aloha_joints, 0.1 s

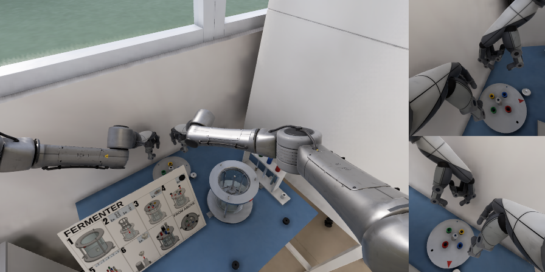R joints 62 18 -79 64 59 -34 33, 727 72 942, -11 15 -98, 80 60 0, 20, tips 16 26 122, 17 76 123, 7 47 80, -11 43 72. L joints 64 48 -102 86 26 -24 92, 706 170 942, -4 -19 -98, -97 22 0, 19, tips 16 -26 122, 17 -75 123, 7 -47 80, -11 -44 72. Torso joints 923. Base. Head -4 46. Camera 138 -4 1622, 69 -5 -72, -7 -100 0
[1.116, 0.838, -1.776, 1.505, 0.449, -0.415, 1.599, 0.18, 0.016, -0.026, 0.122, 0.017, -0.075, 0.123, 0.007, -0.047, 0.080, -0.011, -0.044, 0.072, 1.081, 0.313, -1.378, 1.120, 1.029, -0.587, 0.572, 0.19, 0.016, 0.026, 0.122, 0.017, 0.076, 0.123, 0.007, 0.047, 0.080, -0.011, 0.043, 0.072, 0.923, 0.000, 0.000, 0.000, -0.072, 0.801]

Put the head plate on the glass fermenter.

[1.126, 0.839, -1.787, 1.506, 0.449, -0.410, 1.608, 0.18, 0.015, -0.026, 0.122, 0.017, -0.076, 0.123, 0.007, -0.047, 0.080, -0.011, -0.043, 0.071, 1.087, 0.316, -1.387, 1.123, 1.033, -0.584, 0.579, 0.19, 0.016, 0.026, 0.122, 0.017, 0.076, 0.124, 0.007, 0.046, 0.080, -0.011, 0.043, 0.072, 0.918, 0.000, 0.000, 0.001, -0.073, 0.801]
